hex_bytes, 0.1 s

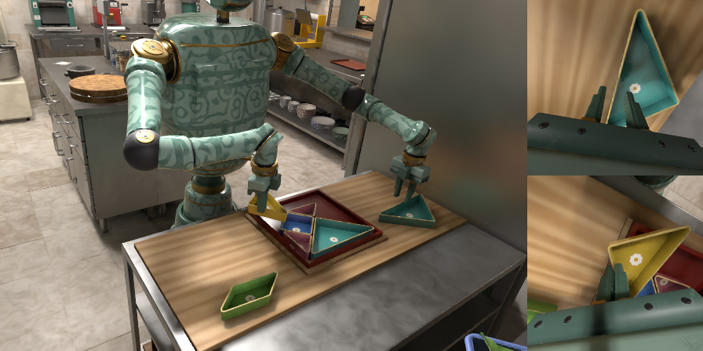R 41 583 917, 4 99 10, 34 -10 94, 3. L 499 610 1081, 0 100 0, 62 0 -78, 30. Base. Camera 681, 4 47 88, 100 -8 0

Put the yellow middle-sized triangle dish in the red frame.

82385580E7F07E1963FFF800800800800800800B9F800800800
